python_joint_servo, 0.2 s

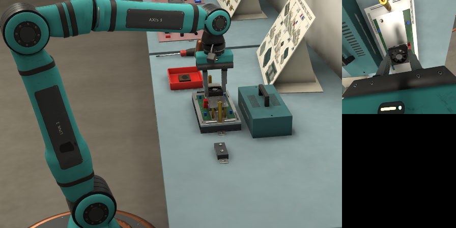R joints 4 -15 116 0 79 -73, 496 -34 92, 0 0 -100, -93 36 0, 45. Base. Camera -268 -1447 782, 36 83 -43, 91 -42 -5
arm.servo_j([0.077, -0.264, 2.025, -0.002, 1.381, -1.280])
arm.gripper.move(0.045)
base.move(0.000, 0.000, 0.000)

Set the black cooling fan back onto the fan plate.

arm.servo_j([0.077, -0.263, 2.032, -0.002, 1.373, -1.281])
arm.gripper.move(0.035)
